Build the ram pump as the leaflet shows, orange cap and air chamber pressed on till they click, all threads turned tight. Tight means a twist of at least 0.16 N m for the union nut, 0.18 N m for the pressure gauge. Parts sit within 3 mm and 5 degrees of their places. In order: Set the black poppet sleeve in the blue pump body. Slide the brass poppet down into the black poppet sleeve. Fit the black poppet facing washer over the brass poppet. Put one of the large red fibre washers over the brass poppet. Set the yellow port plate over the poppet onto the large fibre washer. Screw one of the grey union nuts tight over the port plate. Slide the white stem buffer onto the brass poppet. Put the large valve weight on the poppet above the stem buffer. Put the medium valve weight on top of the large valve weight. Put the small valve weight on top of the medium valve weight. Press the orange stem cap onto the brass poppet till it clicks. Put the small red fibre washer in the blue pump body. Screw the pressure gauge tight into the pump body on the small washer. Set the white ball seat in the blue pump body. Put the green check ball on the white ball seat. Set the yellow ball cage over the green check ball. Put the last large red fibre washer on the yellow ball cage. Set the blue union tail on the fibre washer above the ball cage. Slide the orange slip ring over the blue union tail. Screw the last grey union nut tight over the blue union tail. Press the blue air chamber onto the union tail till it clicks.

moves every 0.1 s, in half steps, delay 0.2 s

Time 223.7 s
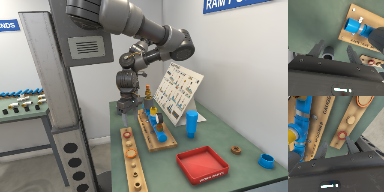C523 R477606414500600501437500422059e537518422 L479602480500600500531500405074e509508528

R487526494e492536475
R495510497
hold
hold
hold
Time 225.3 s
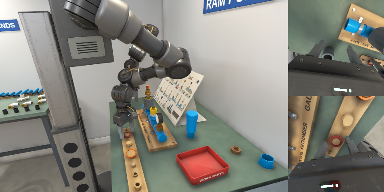C523 R472620412500600500438500421059e533535412 L479602480500600500531500405074e509508528

hold
hold
hold
R500498500500500500496
R502484502
R507466503
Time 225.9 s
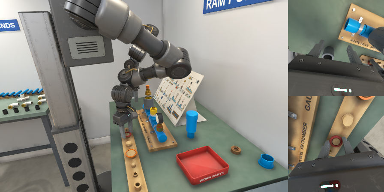C523 R472620412500600500438500421040e533535412 L479602480500600500531500405074e509508528

R524446513
R542434522
R555426528498498500500
R561424529
R566424532
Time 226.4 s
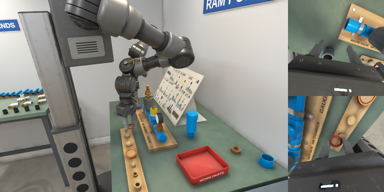C523 R478608415500600500438500421040e537525417 L479602480500600500531500405074e509508528

R568426534
R570430536
R570434536
R566450532e529424451
R557468528502498500500e520446457
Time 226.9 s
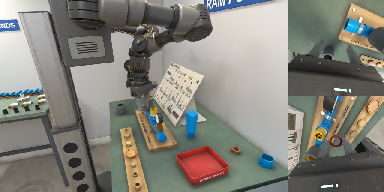C523 R496589424500600500439500421040e549499411 L479602480500600500531500405074e509508528

R539496518e510482470
R522514509
R509516503
hold
hold
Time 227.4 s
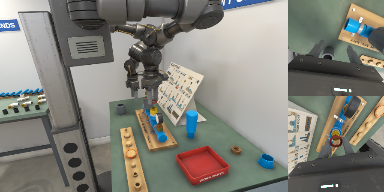C523 R507585429500600500439500420040e554488401 L479602480500600500531500405074e509508528

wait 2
R498498500
L500498500
Re501496504 Le506500497
R500498500e501498504 Le509500495
Re500498502 Le511502492
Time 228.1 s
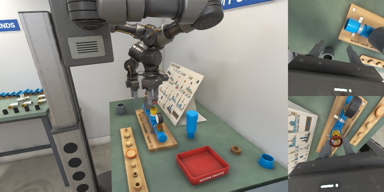C523 R507585429500600500439500420040e554489401 L479602480500600500531500405074e509508528

Re500498502 Le511500492
R500500500e500498502 Le511502490
Re498498500 Le511500490
Re498498500 Le509500493
R500500500e498500498 L500500500e507500495
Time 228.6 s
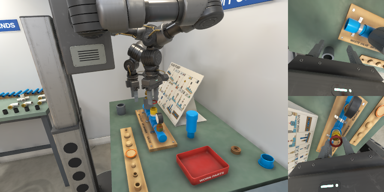C523 R507585429500600500439500420040e554489402 L479602480500600500531500405074e511509526

hold
hold
hold
hold
hold
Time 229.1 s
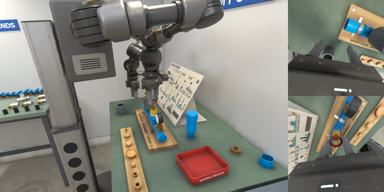C523 R507585429500600500440500420040e553488402 L479601480500600500531500405074e513509525

R500518500
R500534500498500500500
R500534500
R500524500
R500516500
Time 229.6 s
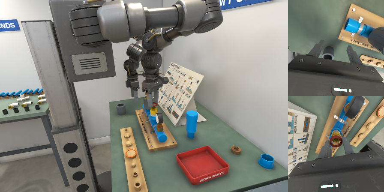C523 R507590429500600499439499420040e554492402 L479602480500600500531500405074e512509525

R500514500
R500512500
R498510498
R498506500
R500502500
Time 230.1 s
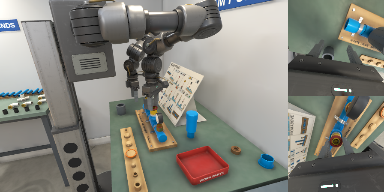C523 R507594429500600499439499420040e554497402 L479602480500600500531500405074e512509525

hold
hold
R500500500500500500514
hold
hold
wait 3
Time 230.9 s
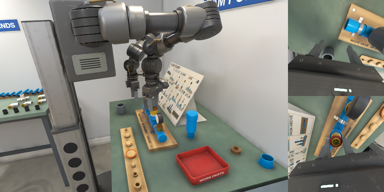C523 R507594429500600499439499420040e554498402 L479602480500600500531500405074e512509525

hold
hold
R500490500
R502472498
R517456489500502500503
R540448474500506500500
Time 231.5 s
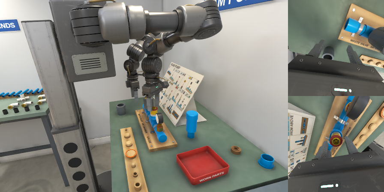C523 R507593429500600499440499420054e554497402 L479602480500600500531500405074e512509525

R564456458500510500500
R581472445500514500500
R590488440500518500500e508476365
R596500439500518500500
R594506441500518500500
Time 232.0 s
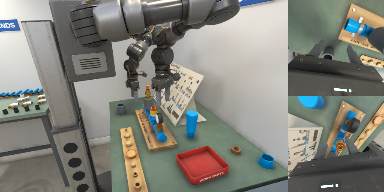C523 R521583419500600500433500426057e556486383 L479602480500600500531500405074e512509525

R594510441500520500500
R592514441500520498500
R592518439500520498500
R592520439500520500500e482510436
R592522441500522500500e484508450
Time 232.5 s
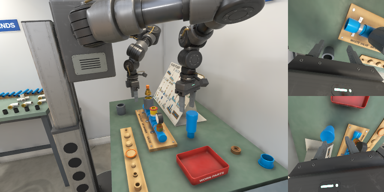C523 R545585404500600500421500438057e554486353 L479602480500600500531500405074e512509525

R592524441500522498500
R591526444500520498500
R591528444500520498500
R590532442500520498500
R588532442500520498500
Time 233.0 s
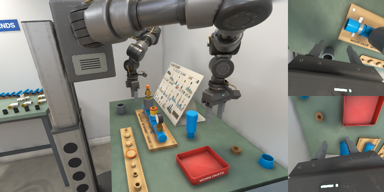C523 R569591388499600500411499454057e550490340 L479602480500600500531500405074e513509525

R587534444500520500500
R589536446500520500500e512526525
R589540446500518498500
R586544451500516498500e512550541
R576548454500514498500e513560549
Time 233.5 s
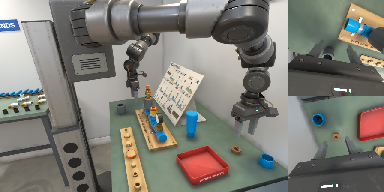C523 R592600373499600500404499470057e550496341 L479601480500600500531500405074e513509525

R559548463e512558553
R537540478498504498500
R517528491
R506512501
hold
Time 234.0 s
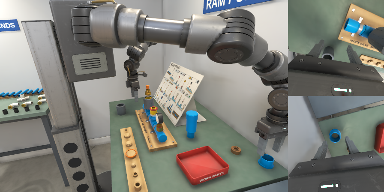C523 R607611363499600500402499479057e553509353 L479602480500600500531500405074e513509525

hold
hold
R500510498
R500522498
R500534500
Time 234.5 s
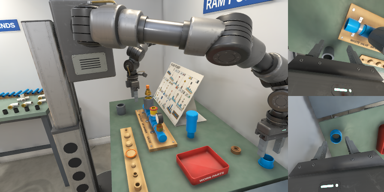C523 R607612363500600500402500479057e553511355 L479602480500600500531500405074e512509525

R500538502
R500534500
R500522500
R500510502
hold
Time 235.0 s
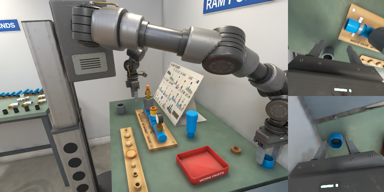C523 R607621362500600499402500479057e553518359 L479602480500600500531500405074e512509525

hold
R500500500502500500479
hold
hold
hold
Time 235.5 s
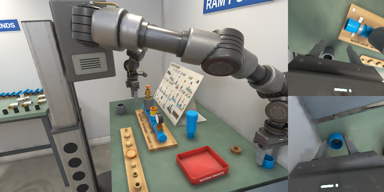C523 R607621363500600500402500479047e553519360 L479602480500600500531500405074e512509525

R498496500
R498480500
R494458503
R476436514500496500500
R454424529500494500500
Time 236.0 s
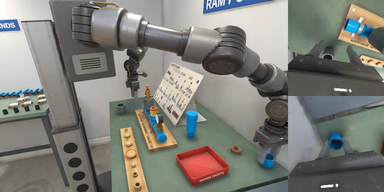C523 R607619363500600500402500479039e553518358 L479602480500600500531500405074e512509525

R436424542500492500500
R422432548500492502500
R415442553500490502500e489450457
R412450558500490502500
R410456558500490502500
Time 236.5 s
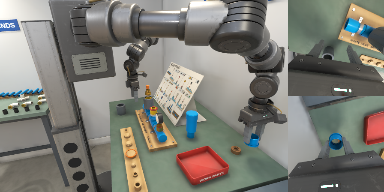C523 R593601372501600500404501473039e550502342 L479602480500600500531500405074e512509525

R409460556500490502500
R408462559500488502500
R406466561498488502500
R406468561498488502500e510480527
R404470561500488502500e512478537
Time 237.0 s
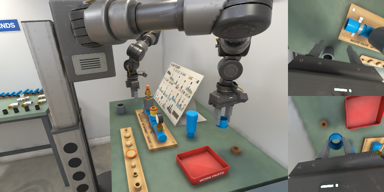C523 R570590387501600500407501464039e548494337 L479602480500600500531500405074e512509525

R406472561500488502500
R404472561500488502500
R404474561500488502500
R402478563500488502500e521482586
R404482563498490502500e520462606
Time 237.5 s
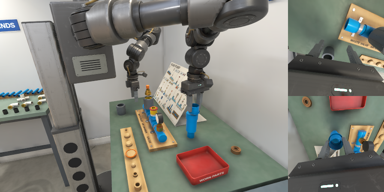C523 R547583403501600500411501454039e552489346 L479602480500600500531500405074e513509524

R402484563498490502500e516464617
R404486561500490502500e505478623
R404488561500490500500
R408496559500492500500
R415506553500494502500
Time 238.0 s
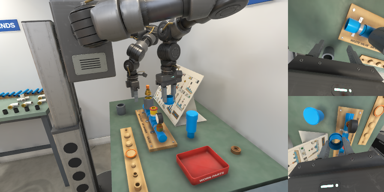C523 R522578419500600500416500446039e556482373 L479602480500600500531500405074e512509525

R439514538500496502500
R465520522
R485514508
hold
R500500500
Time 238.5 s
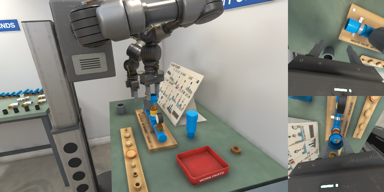C523 R506581429500600500418500443039e553485401 L479602480500600500531500405074e513509525

hold
hold
hold
R502500500
R504500501 L502500500 B499500500
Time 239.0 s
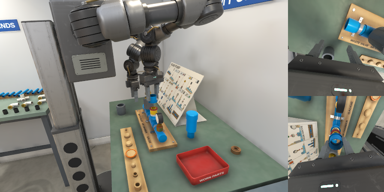C523 R506581429500600500418500443039e553486402 L479602480500600500531500405074e513509525

R507500503 L505500503 B497500499
R509500505 L509500505 B495500498
R511498504 L511500504 B494500497
R515498506 L515498506 B492500496
R522500509500498500500 L519498507500498500500 B490500494
